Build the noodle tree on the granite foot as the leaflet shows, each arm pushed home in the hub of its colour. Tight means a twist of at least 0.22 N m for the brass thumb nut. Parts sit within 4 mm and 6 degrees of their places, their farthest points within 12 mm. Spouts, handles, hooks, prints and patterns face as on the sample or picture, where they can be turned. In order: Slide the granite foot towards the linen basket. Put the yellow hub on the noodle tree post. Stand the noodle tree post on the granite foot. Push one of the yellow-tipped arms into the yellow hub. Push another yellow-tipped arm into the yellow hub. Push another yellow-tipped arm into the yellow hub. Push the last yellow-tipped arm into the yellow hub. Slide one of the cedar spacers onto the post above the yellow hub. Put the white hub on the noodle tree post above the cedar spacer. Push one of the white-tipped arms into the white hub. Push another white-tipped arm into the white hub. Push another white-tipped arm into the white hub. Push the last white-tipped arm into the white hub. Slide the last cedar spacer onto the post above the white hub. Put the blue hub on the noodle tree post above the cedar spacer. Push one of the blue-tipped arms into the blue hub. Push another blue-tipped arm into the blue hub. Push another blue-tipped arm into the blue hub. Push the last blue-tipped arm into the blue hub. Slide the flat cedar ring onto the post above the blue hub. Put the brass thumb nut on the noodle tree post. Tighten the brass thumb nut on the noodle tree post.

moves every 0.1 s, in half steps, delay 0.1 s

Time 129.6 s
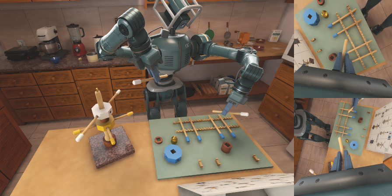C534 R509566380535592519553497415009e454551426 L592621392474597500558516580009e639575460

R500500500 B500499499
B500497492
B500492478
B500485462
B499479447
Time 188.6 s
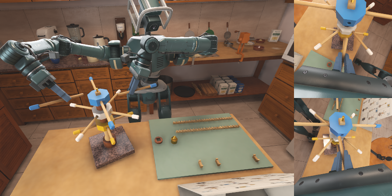C534 R425581370557582495546463419009e392550447 L480588394460589479460503592009e572551434

R503516484499504499500 L482488500
R501504496 L494496500500496503500
hold
hold
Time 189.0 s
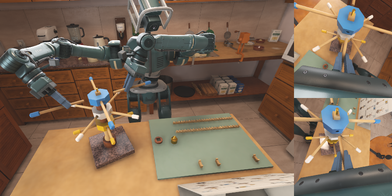C534 R426584367558581493543462418009e394552444 L477586393458587477453501588009e569549434

R509504505501500499500 L490502494
R518506513 L479504487500502500500
R519504514 L477504487
R516502512 L480502490
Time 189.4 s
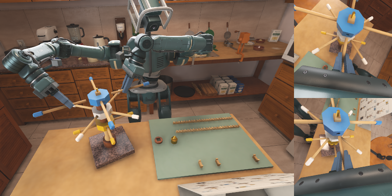C534 R428585368558581493543462418009e392552445 L474586391457588477453500588009e566549434

R516500509 L483500493
R515500508 L485500492
L491500495
L493500496
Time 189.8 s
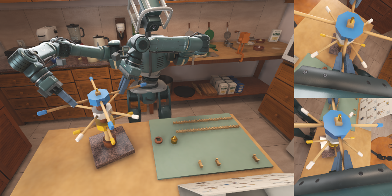C534 R430585370558581493543462418009e391552447 L472586390458588477453501588009e562550433

R509500502
hold
R510500504
R516500506 L488500495
R523500510501500499500 L483500493499502501500
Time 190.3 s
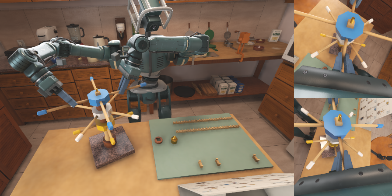C534 R430585370558581493543462418009e391552447 L471586390458588477453501588009e561550433

R528498511 L478500491
R529500512 L478500491
R528500514503498497500 L478500491
R526500513 L480500493499502504500
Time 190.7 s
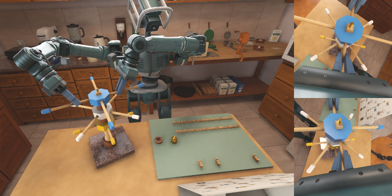C534 R434585371558581492542462417009e390552448 L469586388458588478454501589009e558550433

L484500494
hold
L489500498
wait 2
R507500504 L494500500
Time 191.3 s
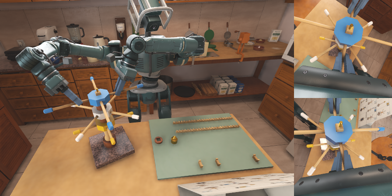C534 R435585372558581492541463417009e389552449 L468586388458588478455501589009e557551433

R500500500501498499500 L500500503499500501500
L503500503
R499500499500500500512 L501500501500500500512
hold
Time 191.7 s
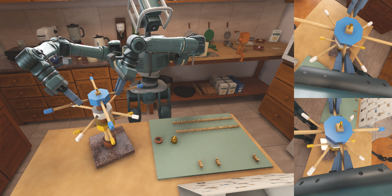C534 R435585372558581493542463417009e390552449 L468586388458588477454501589009e557551433

hold
hold
R497498500 L503498500
R490484502 L509484502
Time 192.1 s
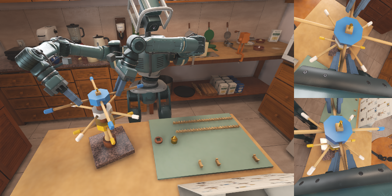C534 R434585372558581493542463417021e390552449 L468586388458588478454501589021e557551433

R480466504 L516468506
R473444506499500501500 L529450510501502499500
R478430507499498504500e516470501 L540440509501502499537
R512434508498496509500e525460496 L559452494501506499500
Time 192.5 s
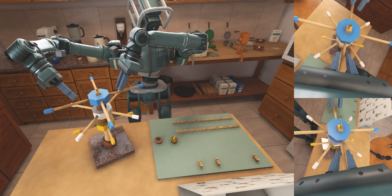C534 R430577373557581492542463417021e390550449 L472578389458588478455501589021e560548434

R554444508496492513527 L574474480500510500500
R578452505497490516500 L583492467500512500500e554508503
R582454504497490516500 L583500464501514499500
R578458505498492514500 L579502466501514499500
